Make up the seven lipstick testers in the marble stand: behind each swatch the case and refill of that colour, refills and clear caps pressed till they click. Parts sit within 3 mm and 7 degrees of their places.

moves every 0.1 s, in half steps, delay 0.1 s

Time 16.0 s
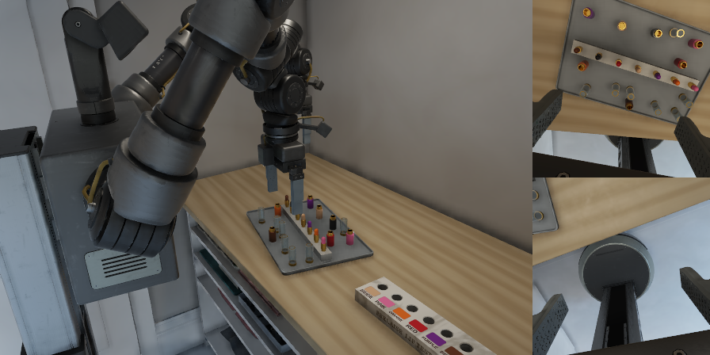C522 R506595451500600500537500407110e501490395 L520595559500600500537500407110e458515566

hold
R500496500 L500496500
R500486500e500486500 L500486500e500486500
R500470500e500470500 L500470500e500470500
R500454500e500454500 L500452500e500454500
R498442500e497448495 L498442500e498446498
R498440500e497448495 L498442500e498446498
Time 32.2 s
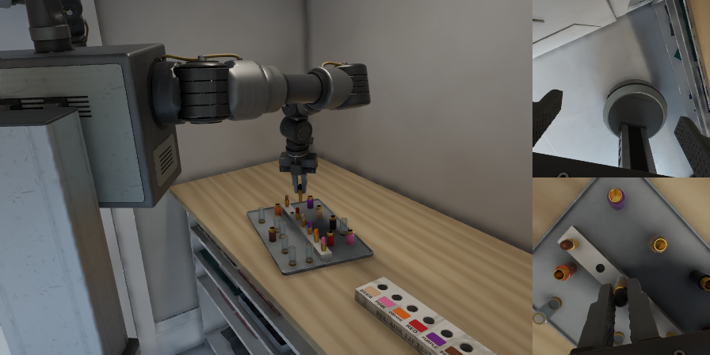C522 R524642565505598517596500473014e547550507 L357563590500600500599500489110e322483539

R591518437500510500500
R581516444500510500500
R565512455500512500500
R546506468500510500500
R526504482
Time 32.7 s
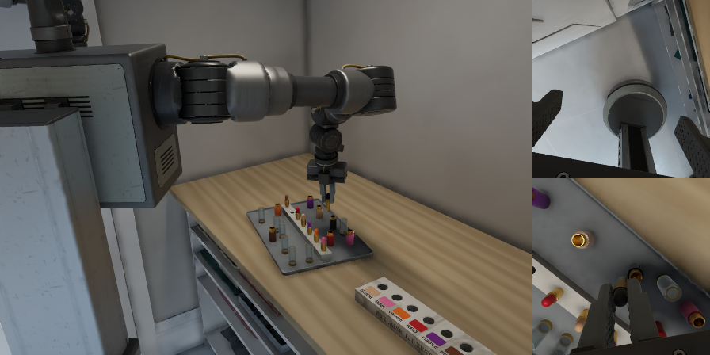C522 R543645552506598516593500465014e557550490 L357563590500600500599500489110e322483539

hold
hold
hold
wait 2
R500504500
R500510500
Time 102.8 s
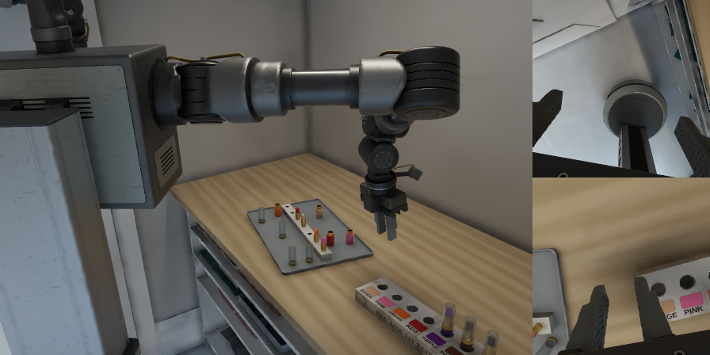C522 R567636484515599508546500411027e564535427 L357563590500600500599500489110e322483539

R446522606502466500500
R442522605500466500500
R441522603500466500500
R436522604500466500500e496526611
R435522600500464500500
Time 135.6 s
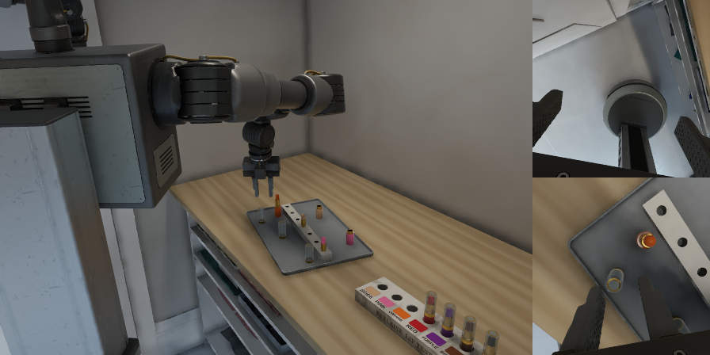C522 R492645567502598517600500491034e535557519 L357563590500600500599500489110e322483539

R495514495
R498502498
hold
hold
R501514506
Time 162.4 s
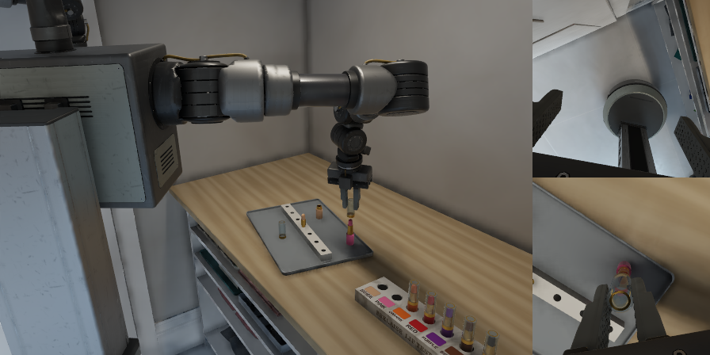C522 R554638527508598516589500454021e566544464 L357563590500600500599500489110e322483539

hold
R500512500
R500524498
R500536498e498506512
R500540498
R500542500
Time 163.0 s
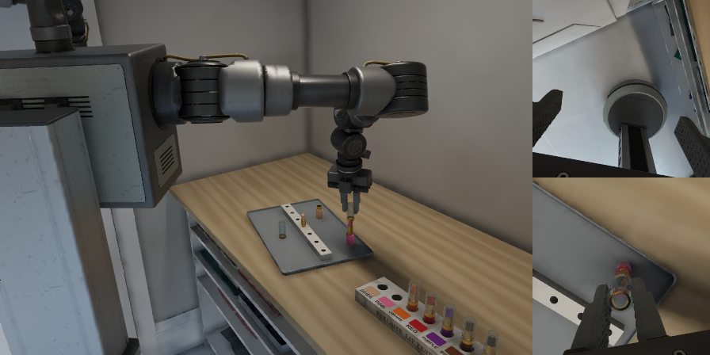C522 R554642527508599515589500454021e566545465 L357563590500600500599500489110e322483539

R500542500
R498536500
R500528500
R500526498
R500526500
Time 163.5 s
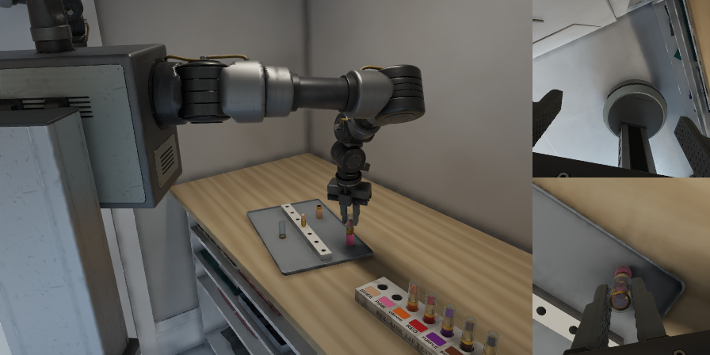C522 R554651527508599515589500454021e565548468 L357563590500600500599500489110e322483539

R498524498
R500528500
hold
hold
R502516500
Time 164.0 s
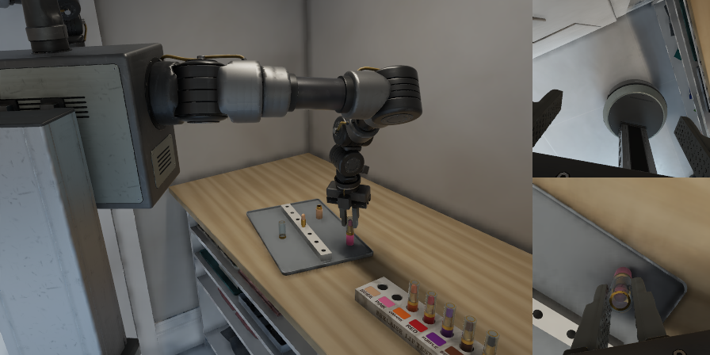C522 R554652527509598517589500454021e565549469 L356562589500600500599500489110e322483539

R502502498
R502488498
R500476500
R500474500
hold
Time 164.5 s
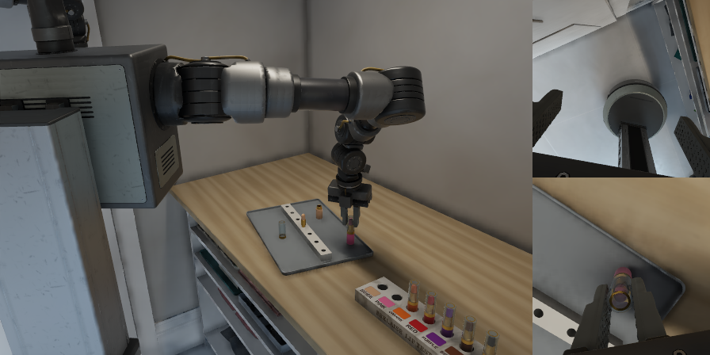C522 R554651527507599516589500454021e565548468 L358563591500600500599500489110e322483539

R498494498
hold
hold
hold
hold
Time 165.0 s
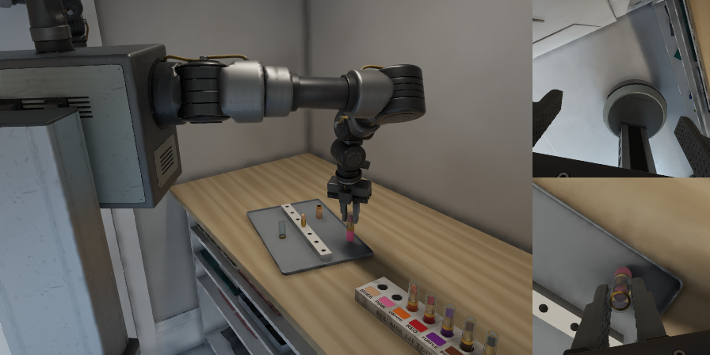C522 R554649527508598516589500454021e565547467 L357563590500600500599500489110e322483539

hold
hold
hold
hold
R504496476500496500500
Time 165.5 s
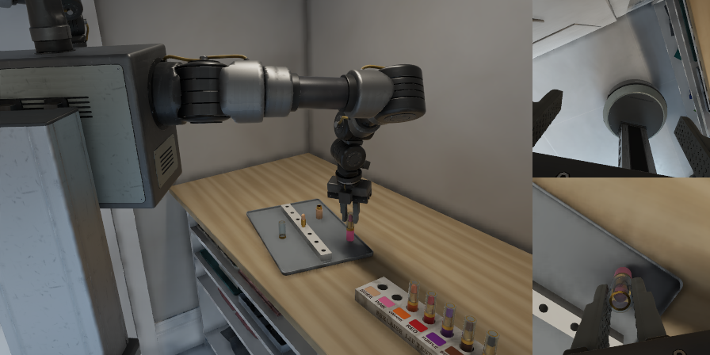C522 R554649527508598516589500454021e565547467 L357563590500600500599500489110e322483539

R509492451500492500500
R515488415500490500500
R517486395500490500500
R519486382500490500500
R521486382500490500500
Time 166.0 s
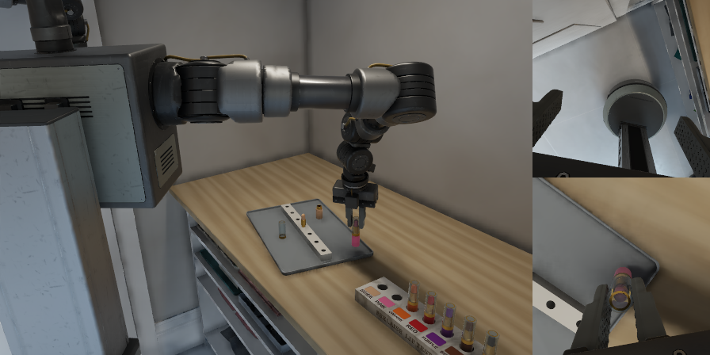C522 R556647514507598516591500459021e567544454 L357563590500600500599500489110e322483539

R521488382500490500500
R521488384500490500500e486468386
R519488384500490500500e480472389
R521488384500490500500e471472389
R521490384500490500500e466468396
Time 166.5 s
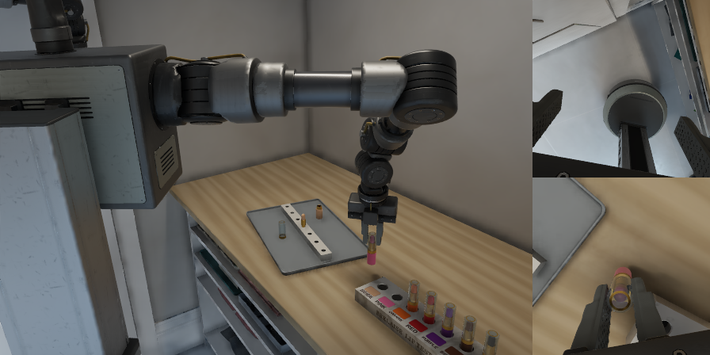C522 R561644487506598517594500467021e564536427 L357563590500600500599500489110e322483539

R521492382500490500500
R520492388500490500500
R519492396498490500500
R515496417498490500500
R511498439500490500500
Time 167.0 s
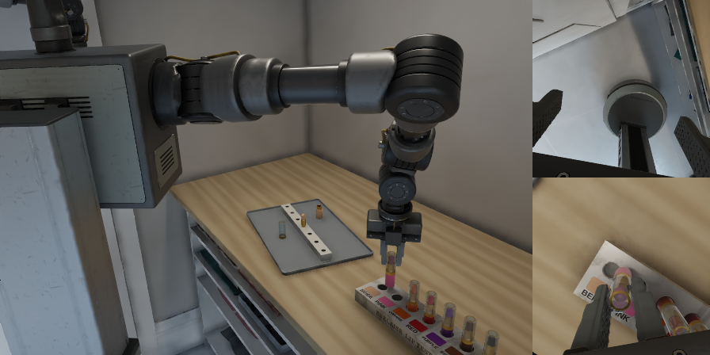C522 R566642460504598517597500475021e556529406 L357563590500600500599500489110e322483539

R506500469e486496477
Re492502486
hold
hold
hold
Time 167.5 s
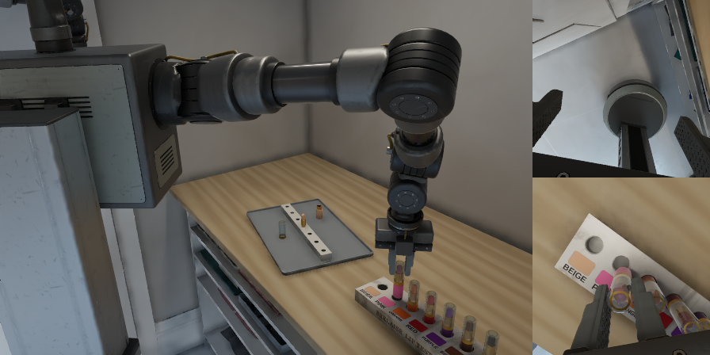C522 R568642453504598517598500479021e553527400 L357563590500600500599500489110e322483539

R502504511
R505510519
R505514519
R502514511
R499514504
R500516500
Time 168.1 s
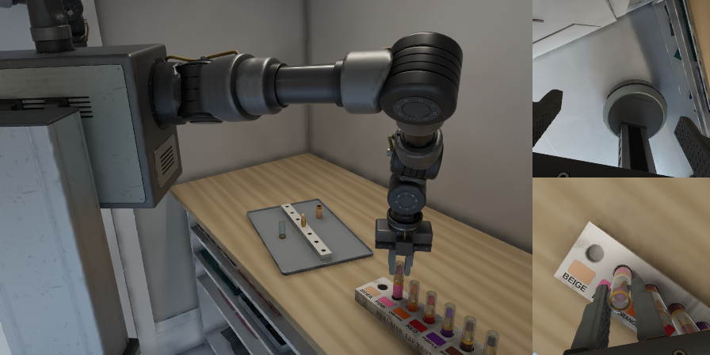C522 R568644455504598517598500479021e555529404 L357563590500600500599500489110e322483539

R498520498
R500524500
R500522500
R500516500
hold
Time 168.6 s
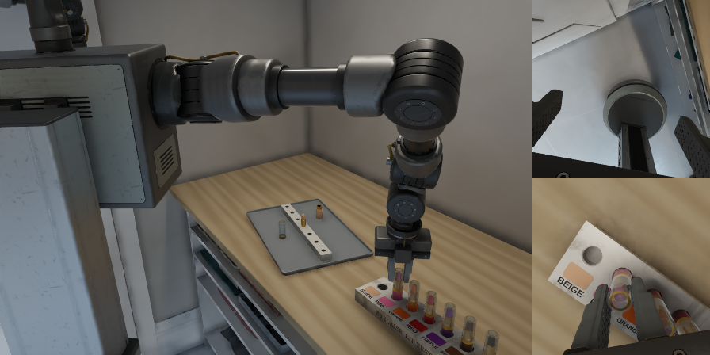C522 R568649455504598517598500479021e556531406 L357563590500600500599500489110e322483539

R500502500
hold
hold
hold
R500502500500500500511
hold
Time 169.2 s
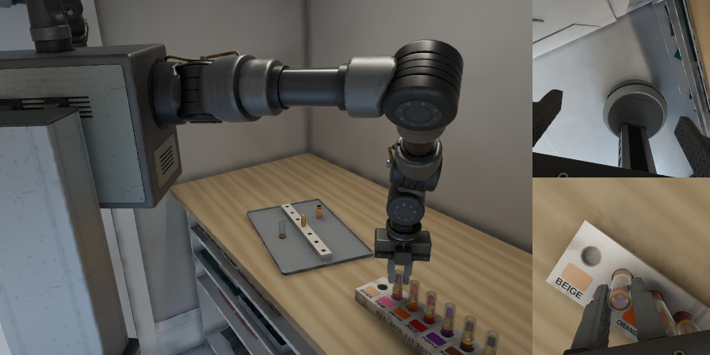C522 R568650455504598517598500479021e556531406 L357563590500600500599500489110e322483539

hold
hold
R500486500
R500462500
R496436513500500500495
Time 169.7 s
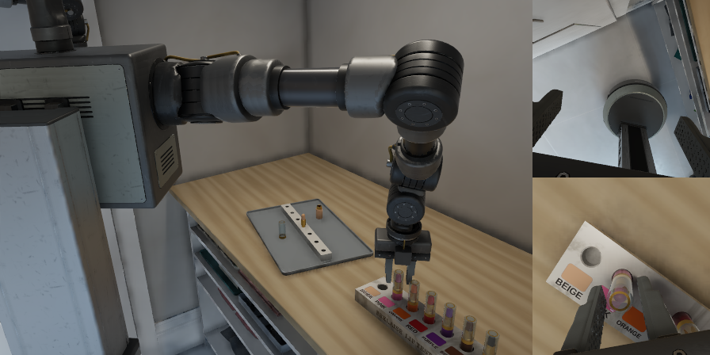C522 R568649456504598517598500479032e556531406 L358563590500600500599500489110e322483539

R489418541e492470490
R479426573e507486518
R474448601e524508547
R466478618
R465496624
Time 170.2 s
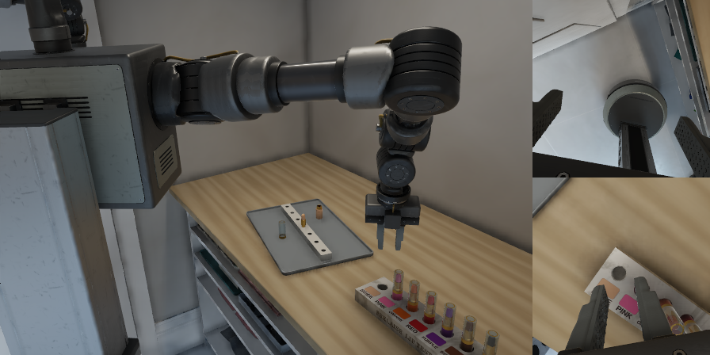C522 R564634469504598517598500479027e556527407 L357563590500600500599500489110e322483539

R462508621
R456514620
R451518615
R447520614
R445524612
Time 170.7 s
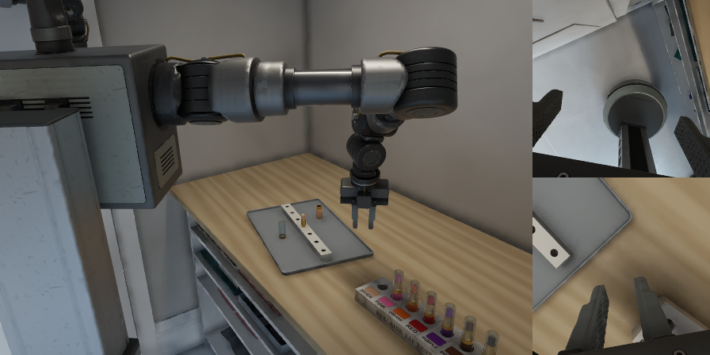C522 R555636497504598517598500479027e565535431 L357563590500600500599500489110e322483539

R442526609
R436528606
R432528604500500500500e489538626
R429528599
R427528599
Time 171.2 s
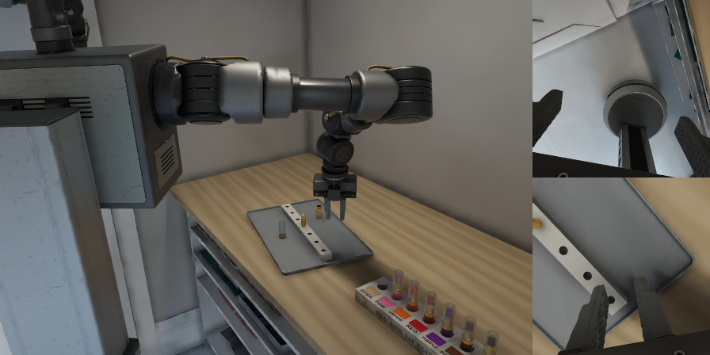C522 R541643522503598517598500479027e566546460 L358563590500600500599500489110e322483539

R426528592
R429526589
R437520576
R451516558
R467508535
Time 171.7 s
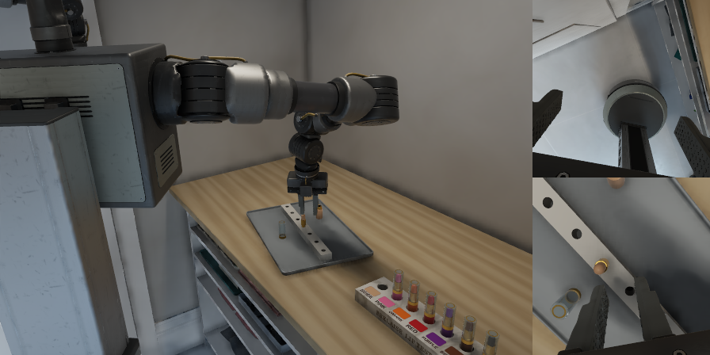C522 R525648543504598517598500479027e558554486 L357563590500600500599500489110e322483539

R483504515
R495500503
hold
hold
R503510507
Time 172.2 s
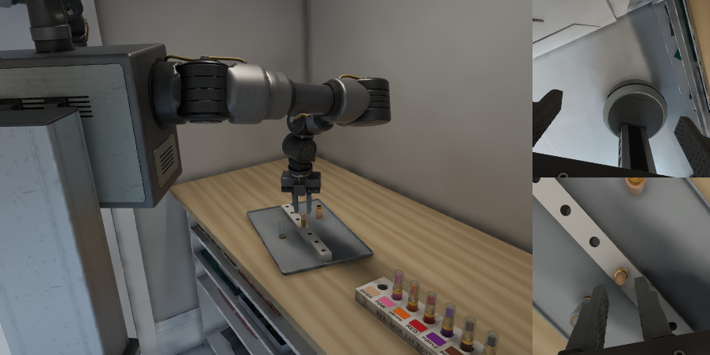C522 R522649546504598517598500479027e555556492 L357563590500600500599500489110e322483539

R502522511
R502536511
R501540504
R502536500
R500528498
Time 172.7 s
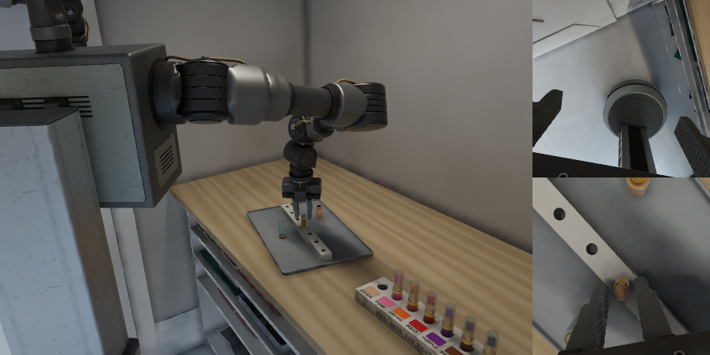C522 R522656548503598517598500479027e554559493 L357563590500600500599500489110e322483539

R500516500
R498510500
hold
hold
hold
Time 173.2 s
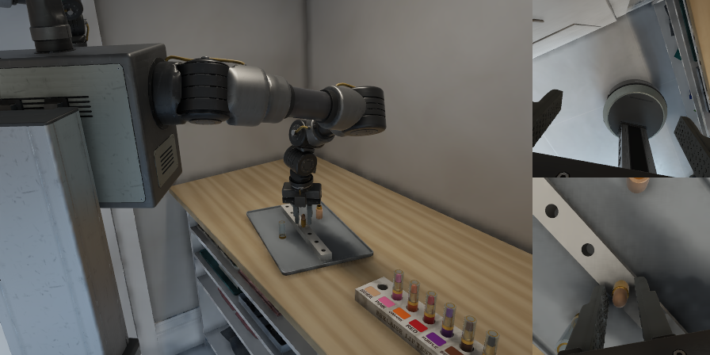C522 R522659548504598517598500479027e553561493 L357563590500600500599500489110e322483539

R500500500500500500473
hold
hold
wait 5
R500476500e504482503
R500450500e508470499
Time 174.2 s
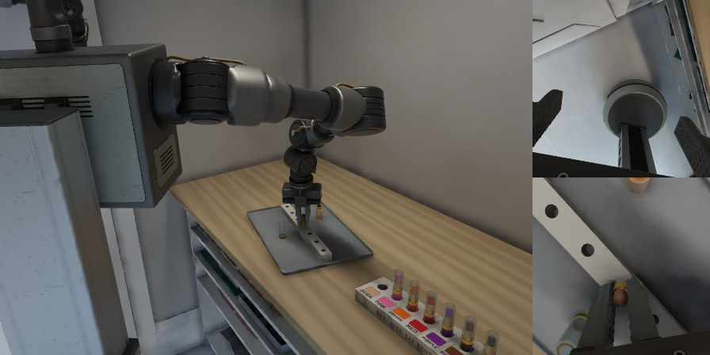C522 R522659548504598517598500479014e553561493 L357563590500600500599500489110e322483539

R505418507500508500500e512452500
R511406516500514500500
R529428544500520500500
R546466571498520500500
R557502588498522500500
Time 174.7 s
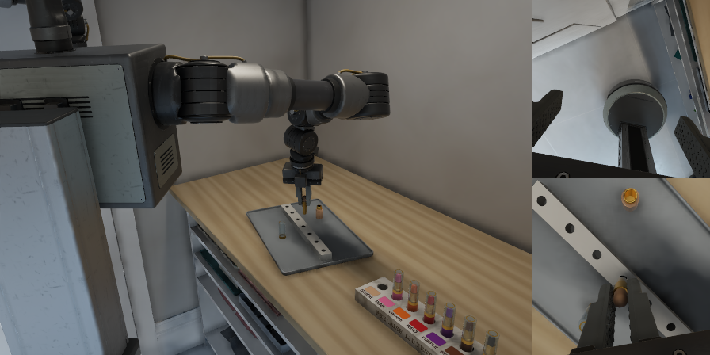C522 R524643551505598517596500472014e555552494 L357563590500600500599500489110e322483539

R556516585500520500500
R545520567500520500500
R532512548502518498500
R517504528502512498500
hold
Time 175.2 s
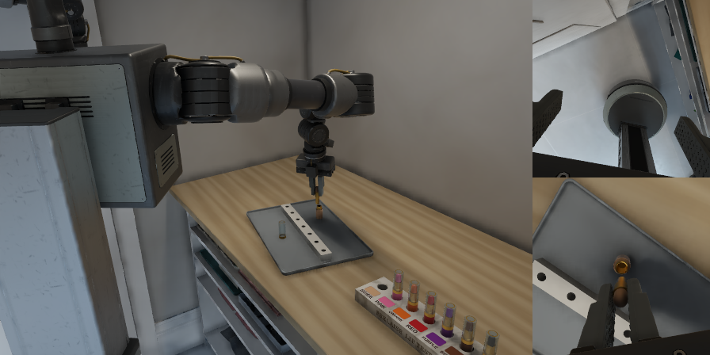C522 R536645568507599515590500457014e549554504 L358563591500600500599500489110e322483539

R502500502500502500500
hold
hold
hold
R500506500
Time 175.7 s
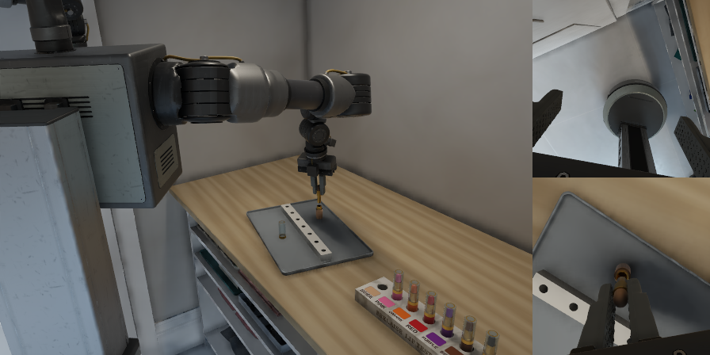C522 R537645570508598515589500454014e548554505 L357563590500600500599500489110e322483539

R500512500
R500518500
R500520500
R500526500
R500532500
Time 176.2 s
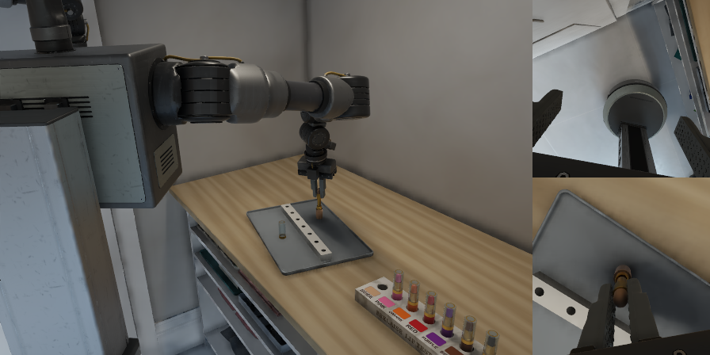C522 R537648570508599515589500454014e547556505 L357563590500600500599500489110e322483539

R500530500
R500526500
R498524500
R498524498
R500522498
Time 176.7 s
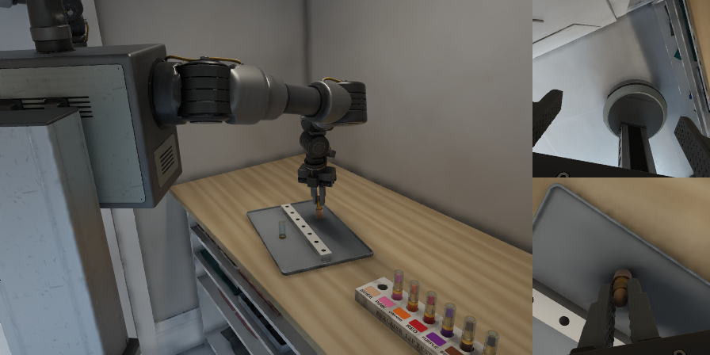C522 R537655570508598516589500454014e546560506 L357563590500600500599500489110e322483539

R500526500
hold
hold
R502514498e500498502
R502502498
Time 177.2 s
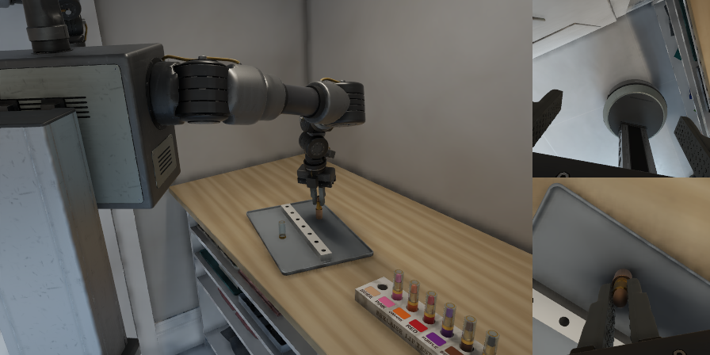C522 R536655570508598516589500454014e545560506 L357562589500600500599500489110e322483539

R502488498
R502476498
R500474500
hold
hold
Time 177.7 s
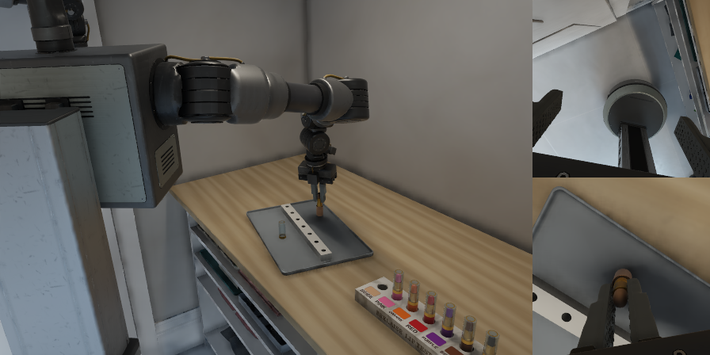C522 R537652570508599515589500454014e546558506 L357563590500600500599500489110e322483539

hold
hold
R500514500
R500524500
R498524498
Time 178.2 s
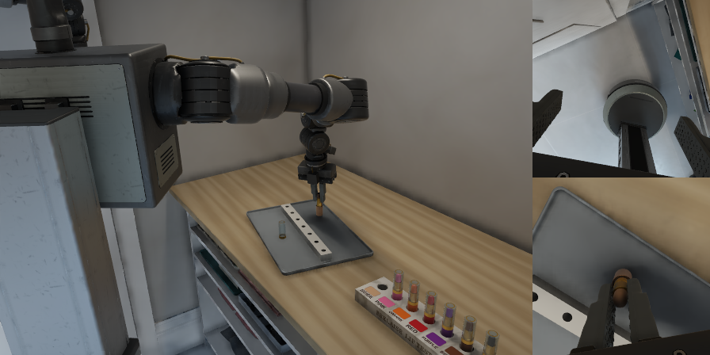C522 R537653570508599515589500454014e546558506 L357563590500600500599500489110e322483539

R500514498500500500511
R500506500
hold
hold
R498500498500498500509
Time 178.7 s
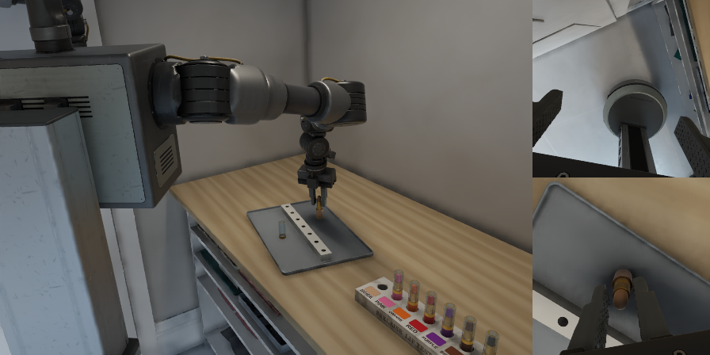C522 R537655570508599515589500454025e545560506 L357563590500600500599500489110e322483539

R483494483500490500500
R464488463500480500500
R440484440500474500500
R424480425500474500500e526488466
R414480415500474500500e524486470
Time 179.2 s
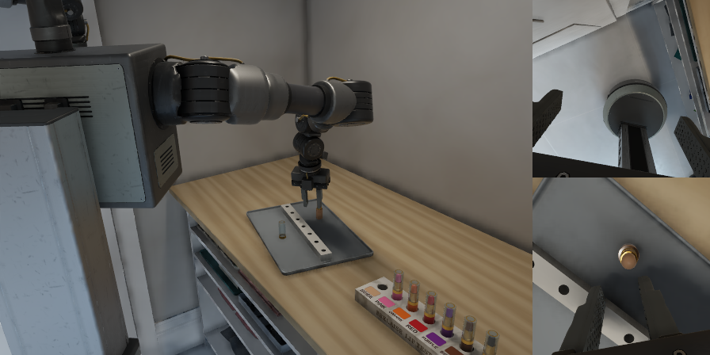C522 R529653562506598516594500466034e548559503 L357563590500600500599500489110e322483539

R414480415500474500500
R415486418500472500500
R424488425500472500500
R438494438498472500500
R455496455498476502500
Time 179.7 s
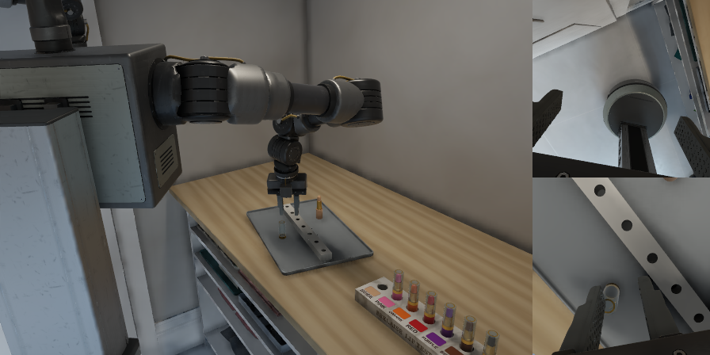C522 R510649544503598518599500487034e552557497 L357563590500600500599500489110e322483539

R474500475498484502500
hold
R498500498500498500500
hold
hold
R501512506
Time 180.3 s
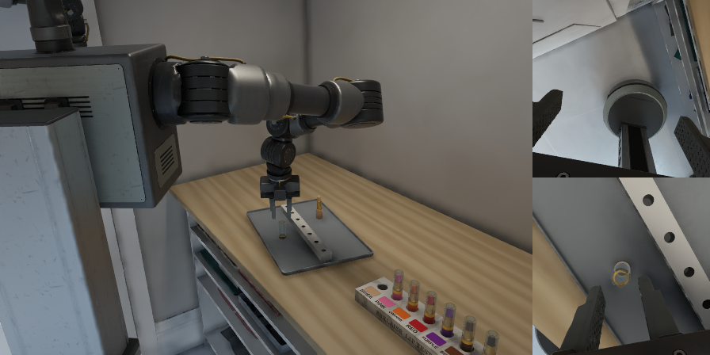C522 R505649539501598517600500496034e552558496 L357563590500600500599500489110e322483539

R502528511
R500542510
R499546506
R500542502
R502532500
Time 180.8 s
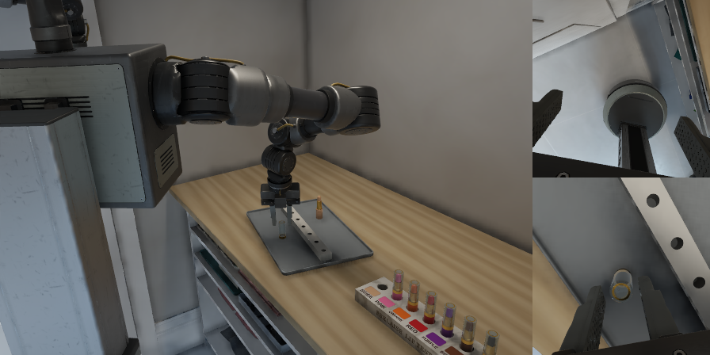C522 R505657541501599517600500496034e551562497 L357563590500600500599500489110e322483539

R500520498
hold
R498504500
hold
R500500500500500500466
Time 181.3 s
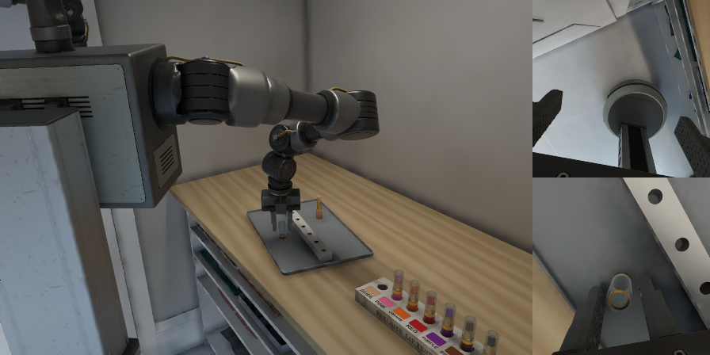C522 R506660541501598517600500496034e550564497 L357563590500600500599500489110e322483539

hold
hold
hold
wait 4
R504478503500508500500
R510456510500516500500e505472507
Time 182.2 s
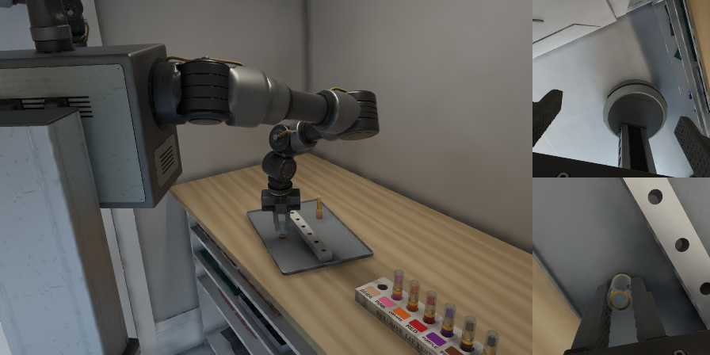C522 R506660541501598517600500496021e550564497 L357563590500600500599500489110e322483539

R529434530500522500500e509456508
R549430545500522500500
R564430560500522500500
R569438565500522500500
R575446570500524500500
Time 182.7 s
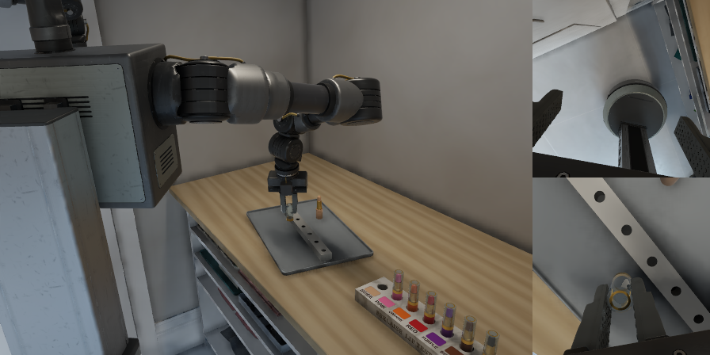C522 R513647548503598517598500481021e552556497 L357563590500600500599500489110e322483539

R577456571500524500500
R577468571500522498500
R571480566500522498500
R557492555500522498500
R542502540500522500500
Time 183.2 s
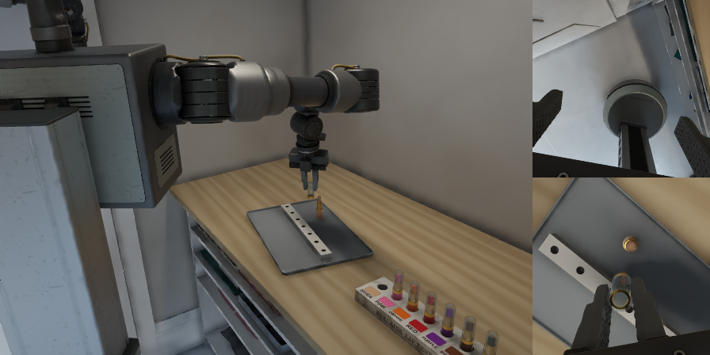C522 R531638564506599516593500464021e551551501 L357563590500600500599500489110e322483539

R522506522
hold
hold
hold
hold
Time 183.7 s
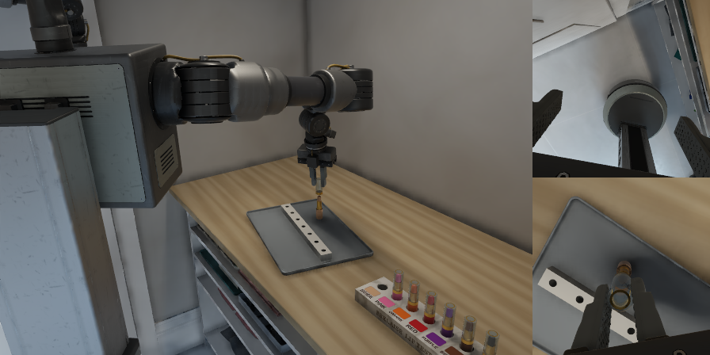C522 R537638570507599515589500455021e549551505 L357563590500600500599500489110e322483539

hold
hold
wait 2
R498510500
R500524500
R500536500e495510503
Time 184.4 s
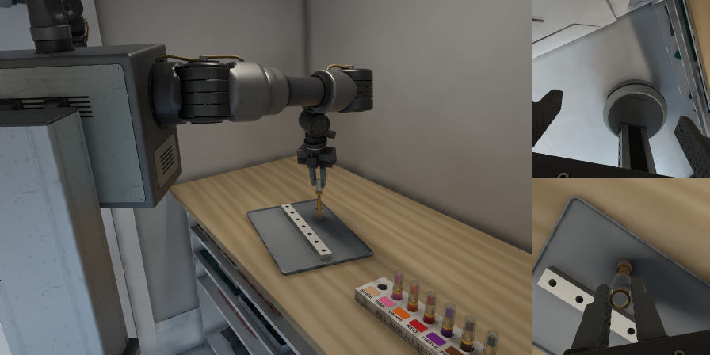C522 R536639570507599515589500455021e549551504 L357563590500600500599500489110e322483539

R502540500
R500542500
R500542500
R500536498
R500528500
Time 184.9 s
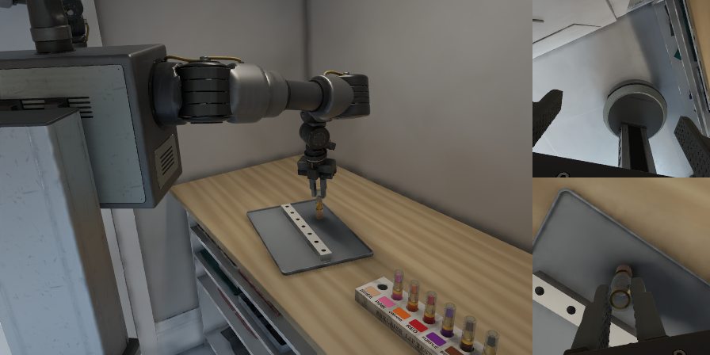C522 R537649570507599515589500455021e547555506 L357563590500600500599500489110e322483539

R500526500
R500528500
R500530500
R500534500500500500500
R502534502
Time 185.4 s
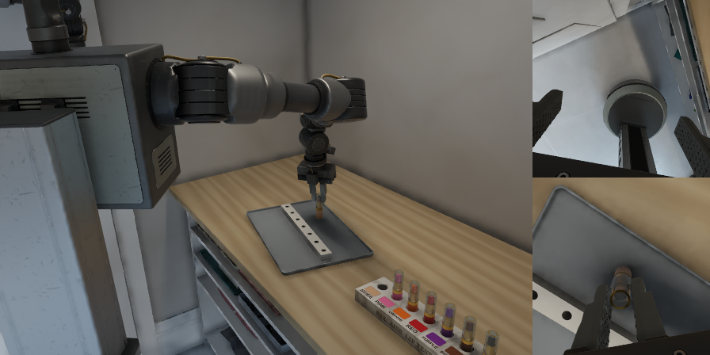C522 R536652569508598516589500455021e546558506 L357562589500600500599500489110e322483539

R502532500
R502520502
R502506502
R502492502
R502480500
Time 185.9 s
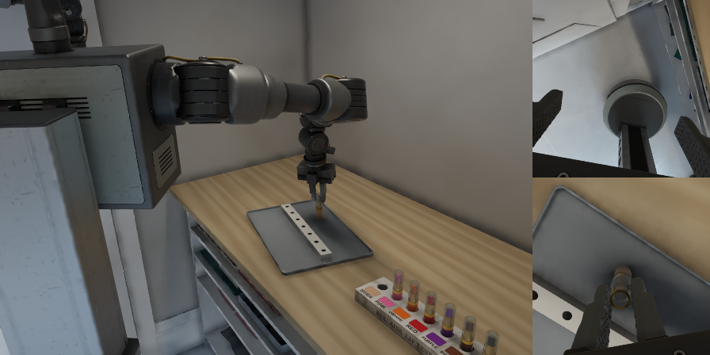C522 R536652570508598515589500455021e546558506 L357563590500600500599500489110e322483539

R500478500
R498484498
hold
hold
hold
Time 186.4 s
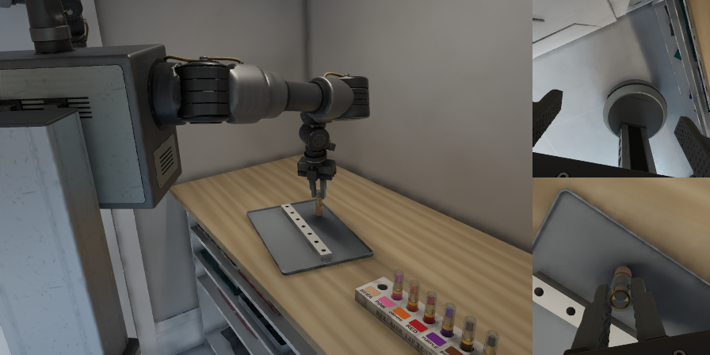C522 R536648570508598516589500455021e547556505 L357562590500600500599500489110e322483539

hold
hold
hold
R505496474500498500500
R511494449500496500500
